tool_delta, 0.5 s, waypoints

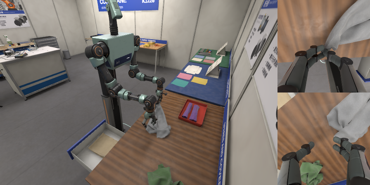R 73 753 686, 0 100 0, 86 0 52, 49, tips 0 -34 145, 12 33 147, -12 32 147. L 197 801 1044, -3 100 -8, -60 -8 -80, 0, tips 0 6 144, 12 -6 146, -12 -5 145. Base. Camera 1716, -1 55 84, 100 2 0

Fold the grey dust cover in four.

R500500511500500500501t500500500i500500500m500500500 L500500499t500477486i500518490m500515492 B500500500
